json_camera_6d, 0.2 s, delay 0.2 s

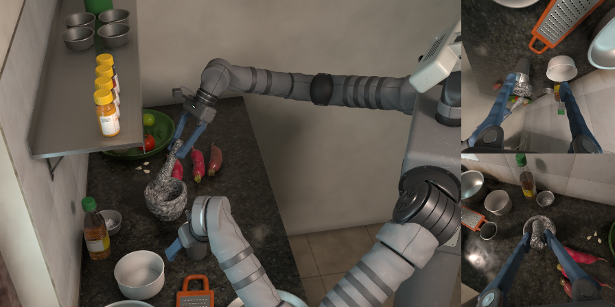R -157 -10 1780, -48 86 17, -59 -46 67, 26. L -96 225 1488, -23 38 90, -88 32 -36, 100. Camera 1263, -5 -80 -60
{"right": {"position": [-0.157, -0.010, 1.780], "rotation": [-0.653, -0.218, -0.726, -0.586, -0.461, 0.666], "gripper": 0.026}, "left": {"position": [-0.096, 0.225, 1.488], "rotation": [0.427, 0.866, -0.260, -0.875, 0.324, -0.359], "gripper": 0.100}}

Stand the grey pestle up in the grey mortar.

{"right": {"position": [-0.154, 0.021, 1.803], "rotation": [-0.699, -0.138, -0.701, -0.580, -0.464, 0.670], "gripper": 0.000}, "left": {"position": [-0.096, 0.225, 1.488], "rotation": [0.427, 0.866, -0.259, -0.875, 0.324, -0.359], "gripper": 0.100}}
